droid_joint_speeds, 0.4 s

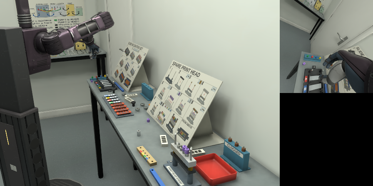R joints 110 26 -115 105 66 -57 77, 539 -11 196, -1 -1 -100, 97 23 -1, 27, tips 12 19 104, 20 59 106, 6 59 105, -8 34 55, -18 32 50. Torso joints 719. Base. Camera -884 -1191 559, 82 47 -33, 49 -87 -3

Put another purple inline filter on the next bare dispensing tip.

[0.00, 0.00, 0.00, -0.01, 0.00, 0.00, -0.01, 0.66, 0.000, 0.000, 0.000, 0.000, 0.000, 0.000, 0.000, 0.000, 0.000, 0.000, 0.000, 0.000, 0.000, 0.000, 0.000, 0.000, 0.006, 0.065, 0.156]
